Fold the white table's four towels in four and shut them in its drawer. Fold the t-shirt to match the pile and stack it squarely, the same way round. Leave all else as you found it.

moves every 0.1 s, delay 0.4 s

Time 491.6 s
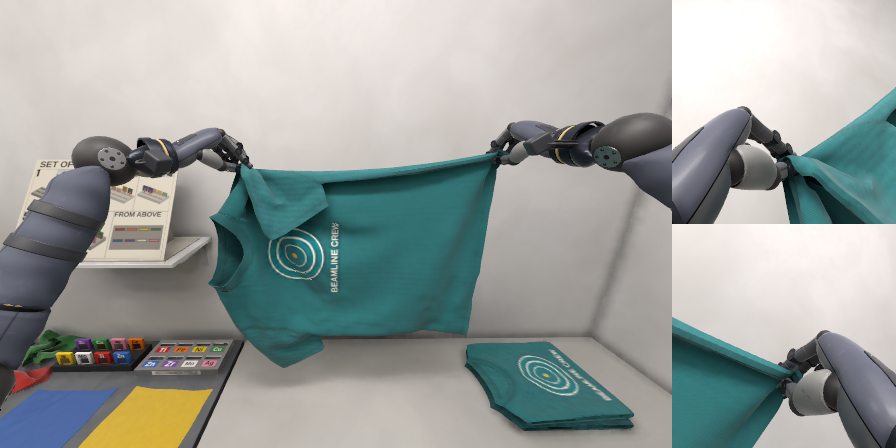C517 R587509391490559580493420559000t512553618i523555625m503560626r488551622l472553610e625544278 L450511388548553569469585456000t516460625i522448626m509448626r487453622l473451609e398566297 E500516

R500510520 L500511519502496500500
R500511520502500500500e492502511 L499511520501496499500
R500511520502500500500e492502510 L500510520501496499500
R500511520502500500500e491504510 L500511520501496499500
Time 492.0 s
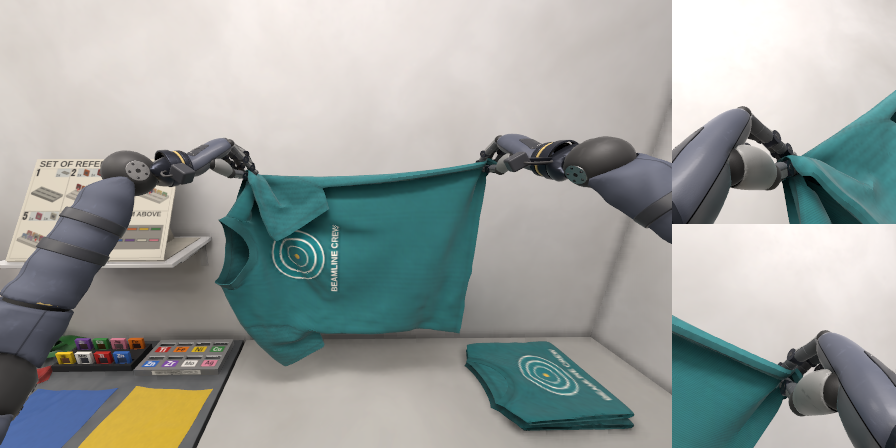C517 R587514400490557582493418557000t512553618i523555625m503560626r488551622l472553610e622547282 L450515397545552572472586456000t516460625i522448626m509448626r487453622l473451609e402568300 E500516

R500512520503500501500e490505513 L500511520501496500500
R500511520 L500512521501496500500
R500511521502500500500 L500511521502496499500
R500511521502500500500 L500512521502496499500
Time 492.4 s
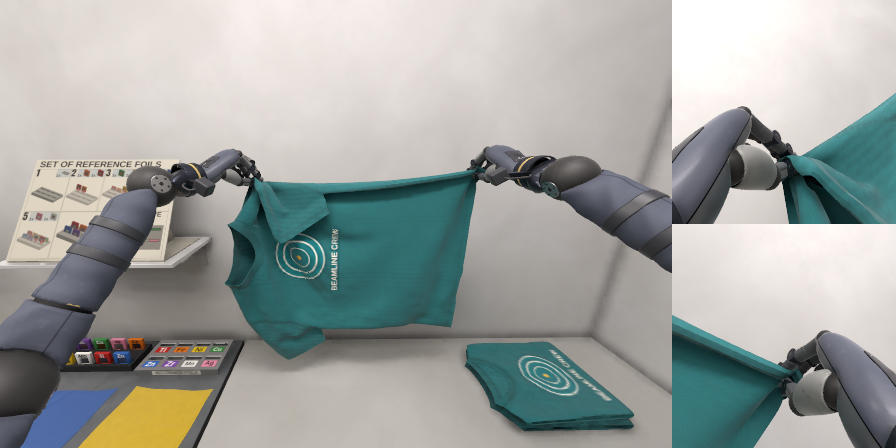C517 R587519409491555583494416554000t512553618i523555625m503560626r488551622l472553610e618548287 L450520406542550576475587456000t516460625i522448626m509448626r487453622l473451609e406569302 E500516

R500511520502500500500 L500512520501496499500
R500509516502501500500 L499509515501497500500
R501505510502501500500 L500506510501498500500
R501502504 L500502504
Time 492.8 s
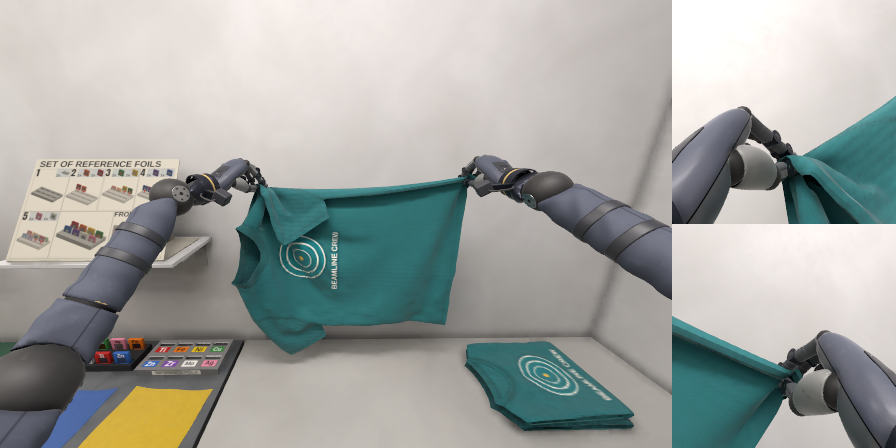C517 R587524418490552585494415552000t512553618i523555625m503560626r488551622l472553610e613550293 L450525415538548579479588457000t516460625i522448626m509448626r487453622l473451609e411570305 E500516

hold
hold
L499499499
hold
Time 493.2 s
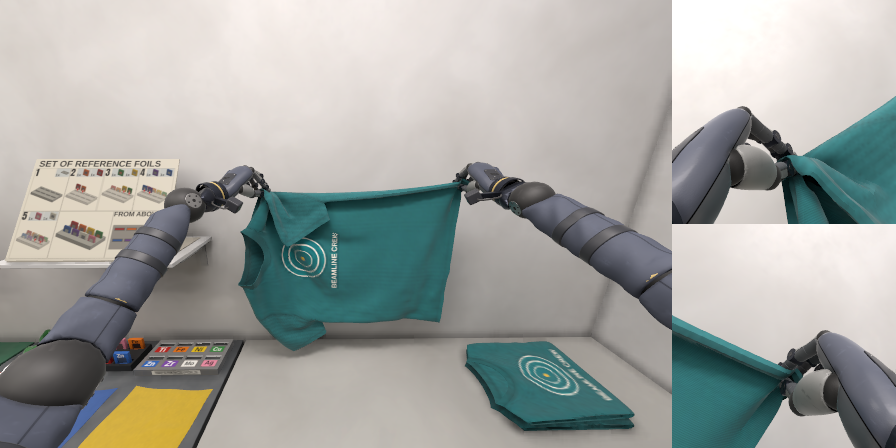C517 R587528425490550586494413550000t512553618i523555625m503560626r488551622l472553610e608551297 L450529422535547581481588457000t516460625i522448626m509448626r487453622l473451609e416570307 E500516

hold
R499499500 L499499500
R498499500
hold
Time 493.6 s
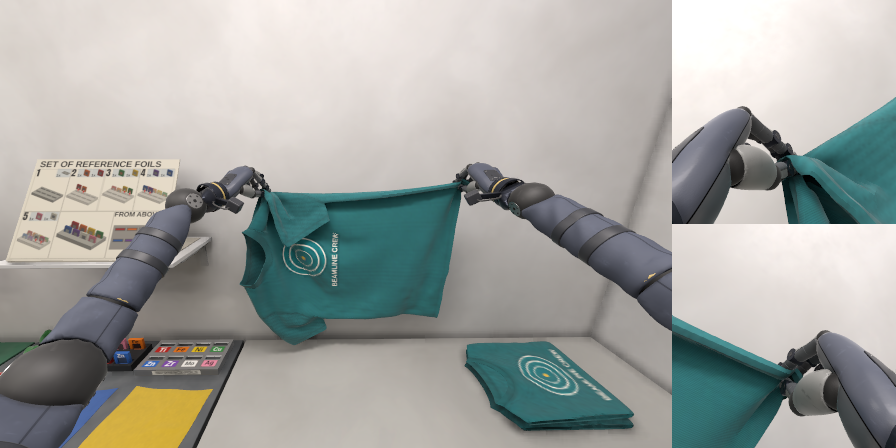C517 R587528425490550586494413549000t512553618i523555625m503560626r488551622l472553610e607551298 L450529422535547581481588457000t516460625i522448626m509448626r487453622l473451609e416570307 E500516

hold
hold
hold
hold
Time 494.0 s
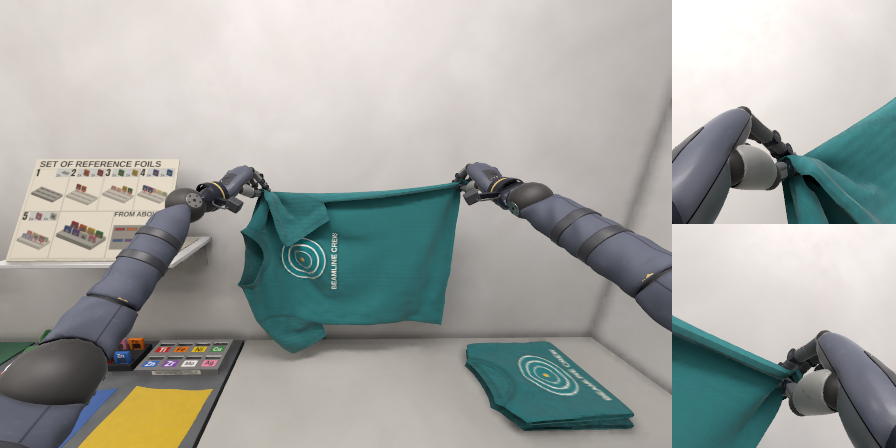C517 R586527425490550586495413549000t512553618i523555625m503560626r488551622l472553610e607551298 L449529422535547581481588457000t516460625i522448626m509448626r487453622l473451609e416570307 E500516

E500510
E500535
E500566
E500587
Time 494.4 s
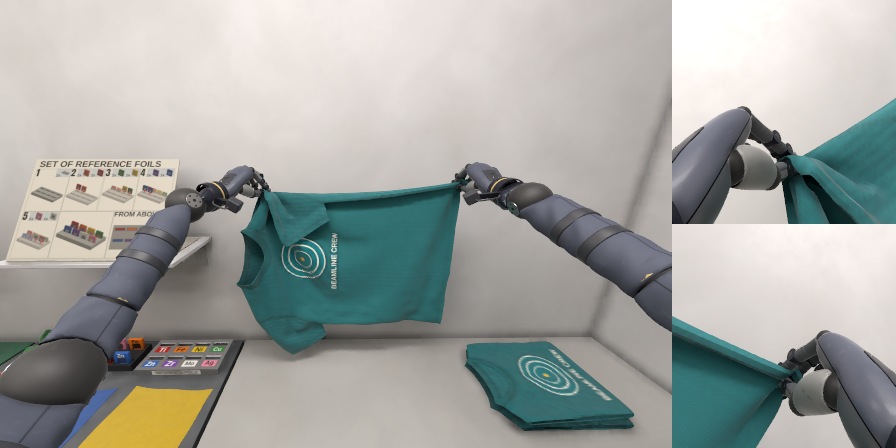C517 R586528425490550586495413549000t512553618i523555625m503560626r488551622l472553610e607551298 L449529422535547581481588457000t516460625i522448626m509448626r487453622l473451609e416570307 E500516

E500588
E500566
hold
hold
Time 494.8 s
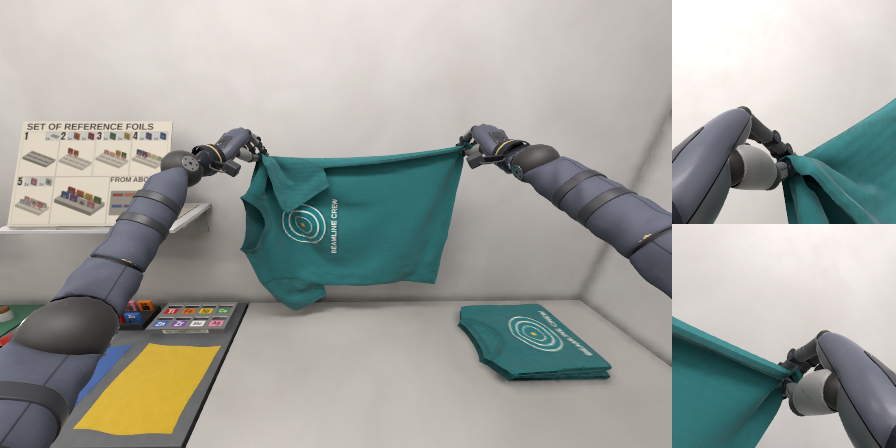C527 R586523425490550586494413549000t512553618i523555625m503560626r488551622l472553610e607547298 L449525422535547581481588457000t516460625i522448626m509448626r487453622l473451609e416566307 E500526

hold
hold
hold
hold
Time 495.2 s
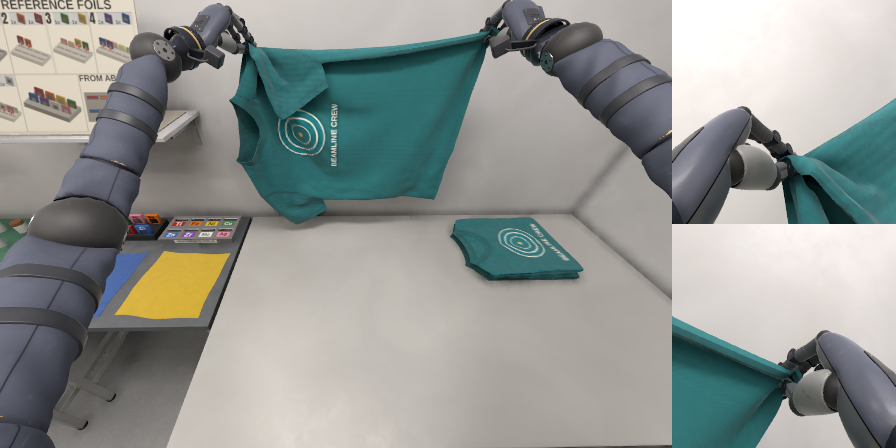C542 R586517426490550586494413549000t512553618i523555625m503560626r488551622l472553610e607541299 L449519423535547581481588457000t516460625i522448626m509448626r487453622l473451609e416560308 E500542

hold
hold
hold
hold
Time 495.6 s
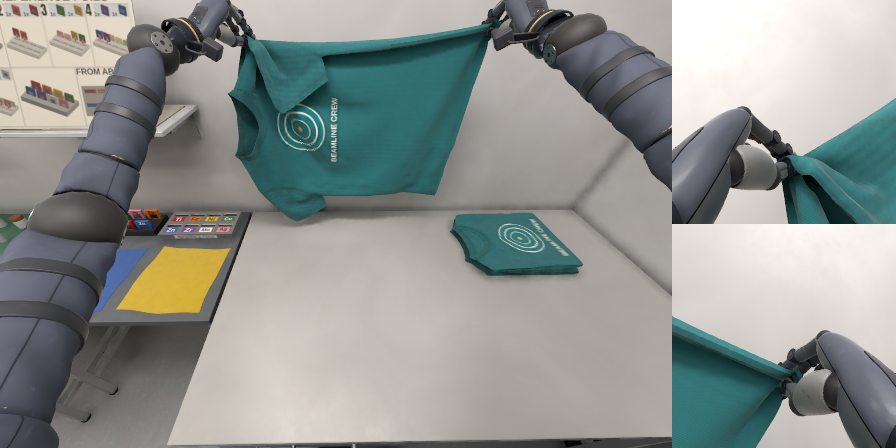C543 R586517426490550586494413549000t512553618i523555625m503560626r488551622l472553610e607541299 L449519423535547581481588457000t516460625i522448626m509448626r487453622l473451609e416559308 E500542

hold
hold
R501506495499499500500 L500505495
R501512490498499500500 L500512490499501501500
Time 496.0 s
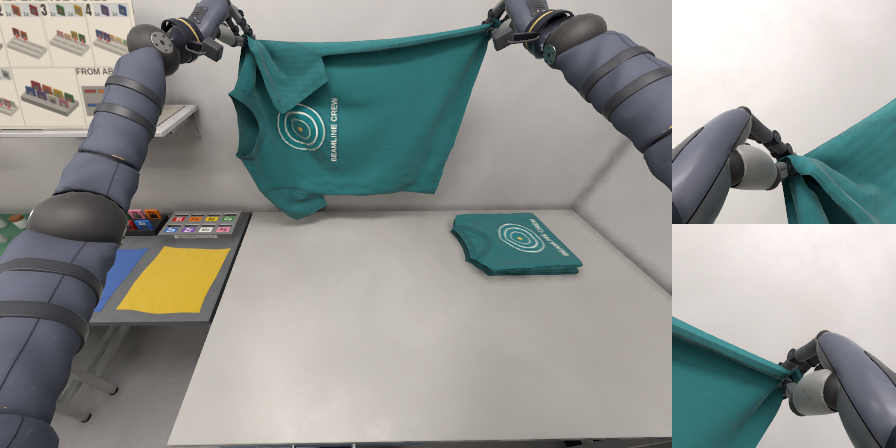C543 R586517426490550586494413549000t512553618i523555625m503560626r488551622l472553610e607541299 L449519423535547581481588457000t516460625i522448626m509448626r487453622l473451609e416559308 E500542

R501517484497499500500 L500518485498502501500
R500519480496499500500 L499519481498503501500
R501520478496498499500 L499520478497504501500
R500519476496497499500 L500518476497504501500e477513486
R500517475495497500500 L500517475497505502500e478512485
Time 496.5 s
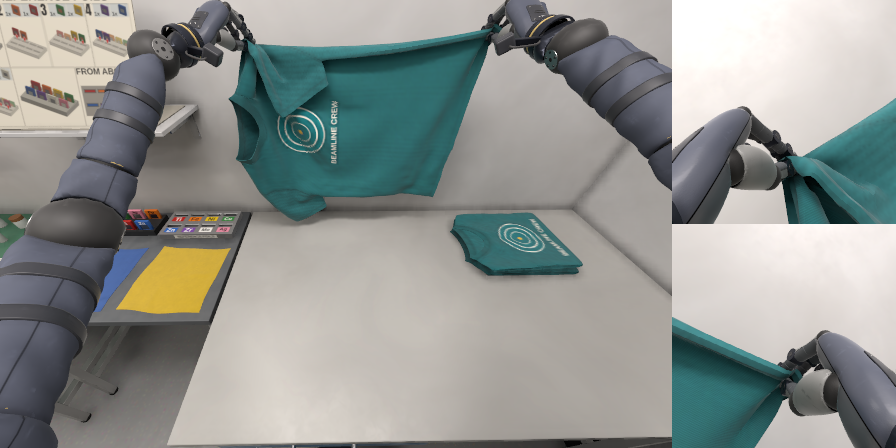C543 R586520424490551585494414551000t512553618i523555625m503560626r488551622l472553610e610542297 L449521421535548580480588457000t516460625i522448626m509448626r487453622l473451609e414562307 E500542

R500516474495497500500 L500516474497505502500
R500516473495496499500e518499477 L499515473497505502500
R501516473495496499500 L500515473497505502500
R501514473495497499500 L500515473497505501500
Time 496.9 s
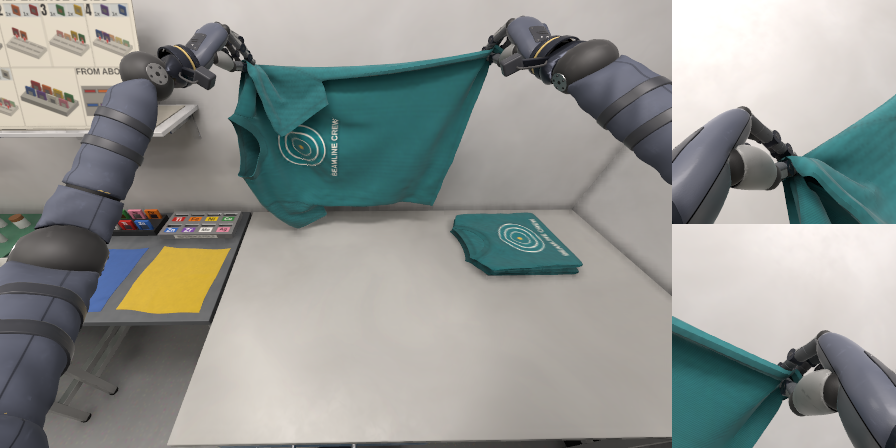C543 R586528415488556582492417555000t512553618i523555625m503560626r488551622l472553610e619548290 L450530412538551577477586454000t516460625i522448626m509448626r487453622l473451609e405570301 E500542

R500515473495497499500 L500516473497505501500
R500516473495496499500 L499516473497505502500
R500517474495496499500 L499516474497506502500
R501516474496496499500 L500516475498506502500
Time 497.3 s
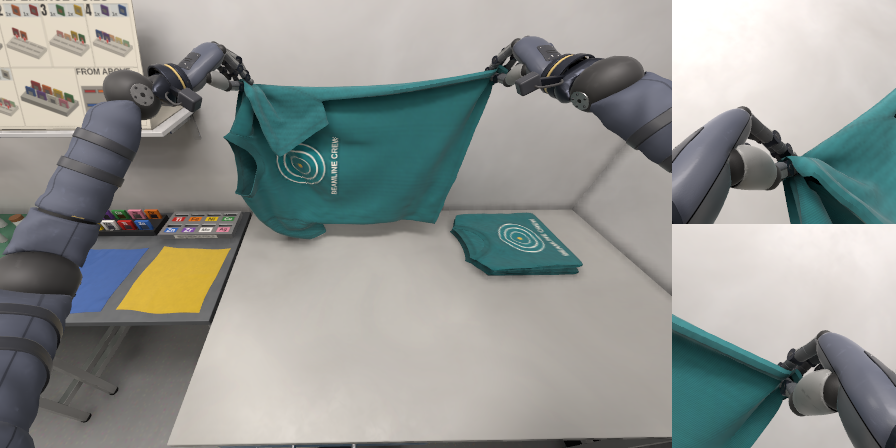C543 R587536403485562577488421561000t512553618i523555625m503560626r488551622l472553610e627549281 L450537400542556572471583453000t516460625i522448626m509448626r487453622l473451609e397576294 E500542

R501517475496496499500 L500516475498505502500
R501517475496496499500 L499516475498505502500
R500517475496496499500 L500517475497506502500
R500517474496496499500 L500517475497506502500
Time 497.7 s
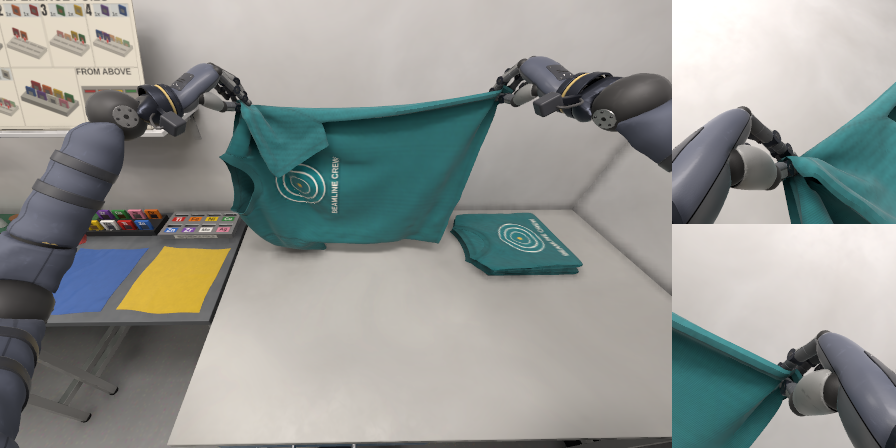C543 R587543392482567572484426565000t512553618i523555625m503560626r488551622l472553610e633551272 L450545389546559566465580452000t516460625i522448626m509448626r487453622l473451609e390580287 E500542

R500517475496496499500 L499517475498505502500
R500517475496496499500 L499517475498505502500
R500517475496496499500 L500517475498505502500
R501518475496496499500 L500518475498505502500
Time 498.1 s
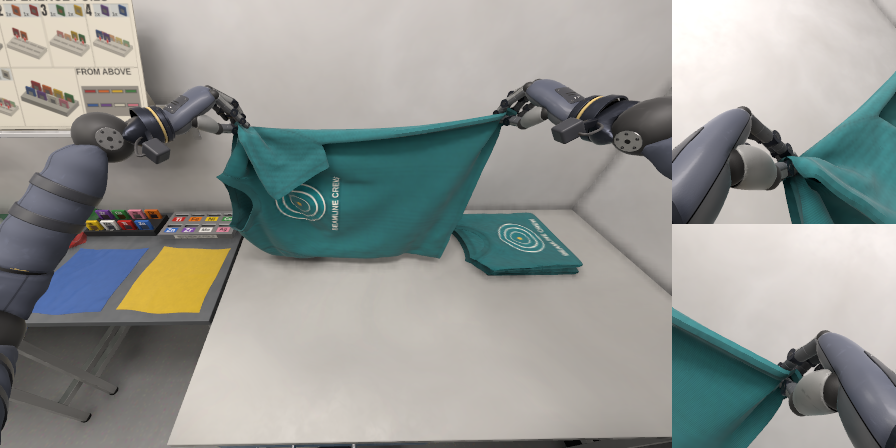C543 R587552379479572566478430568000t512553618i523555625m503560626r488551622l472553610e638553260 L451553376550563559459577452000t516460625i522448626m509448626r487453622l473451609e383584276 E500542

R500518475496496499500 L500518475497506502500
R500517476496496499500 L500518476497506502500
R500518476496496499500 L500518476498505502500e490498480
R500519476496496499500 L500518476498505502500
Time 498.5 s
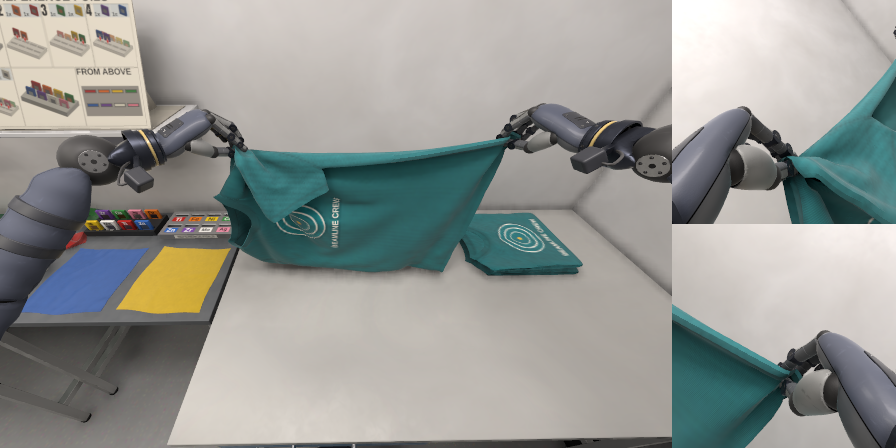C543 R588559369477575562473434570000t512554618i523555625m503560626r488551622l472553610e640555253 L451560366551566555454575453000t516460625i522448626m509448626r487453622l473451609e379586270 E500542

R501518476496496498500 L500518476498505502500
R501518476496496498500 L500519477498505503500
R500519477497496499500 L500519477498504503500
R500519477497497499500 L500519477498504502500
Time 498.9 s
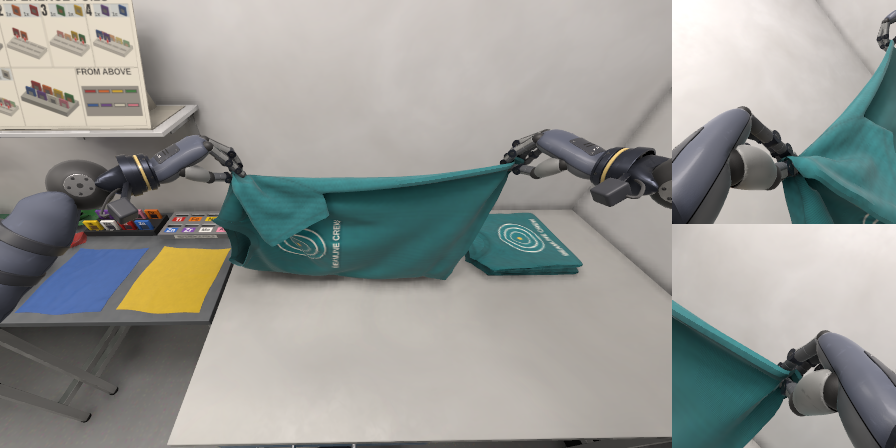C543 R588567358475579556468439572000t512554618i523555625m503560626r488551622l472553610e642556243 L451569355554569548448572455000t516460625i522448626m509448626r487453622l473451609e375586260 E500542

R500520477497497498500 L500520477498504502500
R500520477497496498500 L500520477498504502500
R500520477497496499500 L500520477499504502500
R500520477497497499500 L500520478499505502500
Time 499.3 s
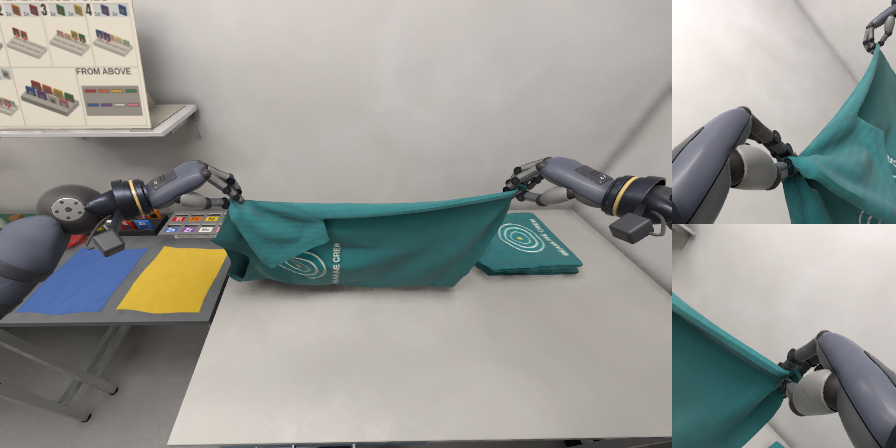C543 R588575348474582551462443573000t512554618i523555625m503560626r488551622l472553610e642557234 L451577345554572543442569456000t516460625i522448626m509448626r487453622l473451609e372585251 E500542

R500520478497497498500e497507482 L500521478498505503500e497497483
R501521478496497498500 L500521478498504503500e497496482
R500520478497496499500 L500520477498504502500e499500482
R500521477497496499500 L500520477498504502500e500503482
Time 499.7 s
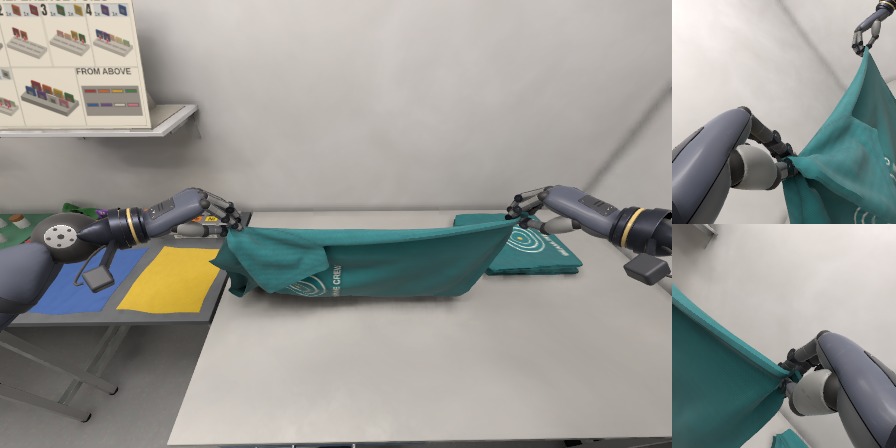C543 R589584338474585546457447573000t512554618i523555625m503560626r488551622l472553610e642557225 L451586334555575538438567458000t516460625i522448626m509448626r487453622l473451609e370585242 E500542

R500520477497497498500 L500520477499504502500e501504481
R501520477497498498500 L500521477499503503500
R500520477497498499500 L501521477498503503500
R500520478497498498500 L500520477499503503500
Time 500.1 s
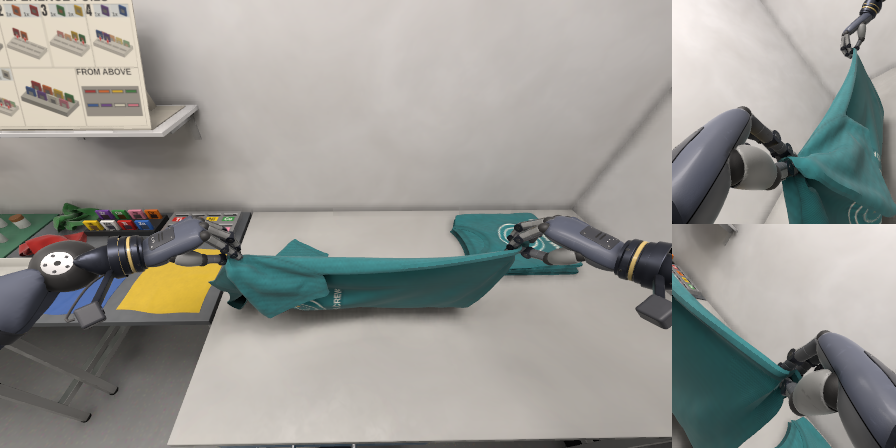C543 R589594327474587541453452574000t512554618i523555625m503560626r488551622l472553610e640560216 L452595324554577533433563461000t516460625i522448626m509448626r487453622l473451609e369585234 E500542

R500520478497499498500 L500520477499502502500
R500520477497499498500 L500520478498502502500
R500520477498498498500 L501520477498503503500
R500521477498498499500 L500521478499502503500
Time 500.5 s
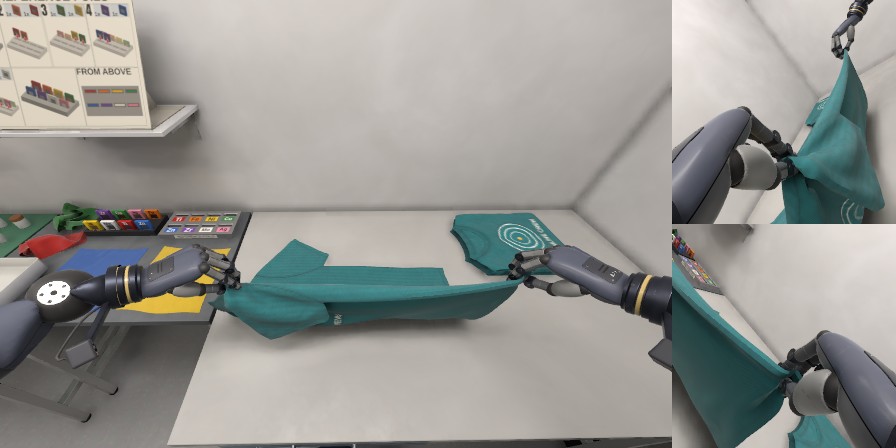C543 R589603317475590536449456574000t512554618i523555625m503560626r488551622l472553610e638561208 L452605314553580529429560463000t516460625i522448626m509448626r487453622l473451609e370587225 E500542

R501521478497499499500 L500521478499502502500e506503479
R501520478497499498500 L501520477499502502500
R500519478497499498500 L500519478499502503500
R499516482498499499500 L500515483499502502500
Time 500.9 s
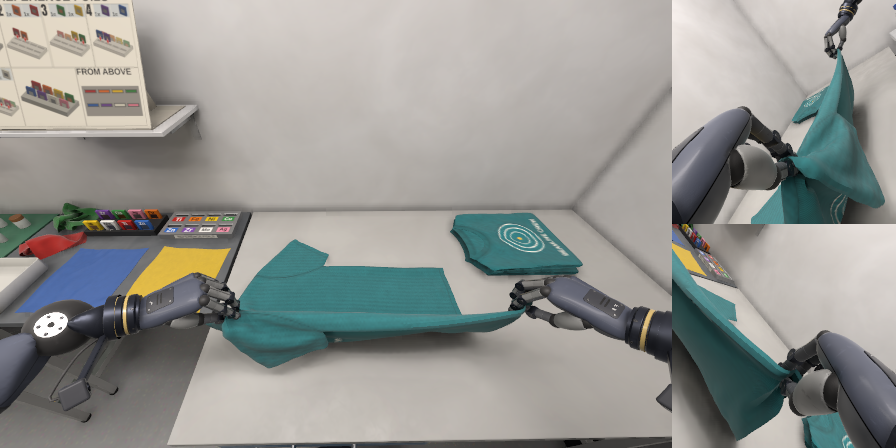C543 R589612307477592533446460574000t512554618i523555625m503560626r488551622l472553610e635562200 L452614304551582525426557464000t516460625i522448626m509448626r487453622l473451609e373591216 E500542

R500511488498499499500 L500511488499502502500
R500505495
L500501499
L500500500
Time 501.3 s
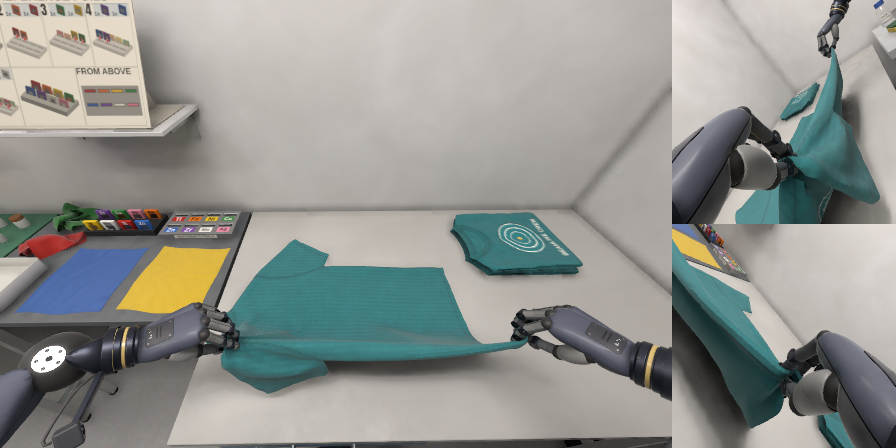C543 R590621297478593529444464575000t512554618i523555625m503560626r488551622l472553610e631563193 L452623294549584523423554466000t516460625i522448626m509448626r487453622l473451609e377592206 E500542

hold
hold
hold
R501500500
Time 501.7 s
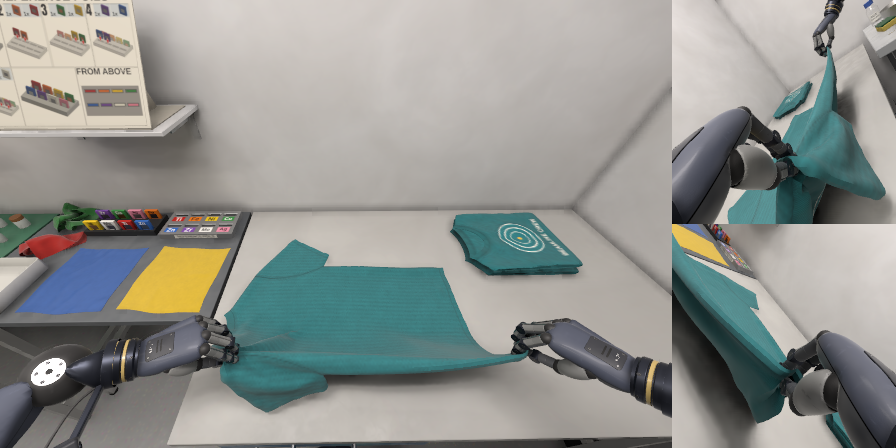C543 R589624294479594527443466575000t512554618i523555625m503560626r488551622l472553610e630563191 L453625291548585522422553466000t516460625i522448626m509448626r487453622l473451609e378593203 E500542

hold
hold
hold
hold
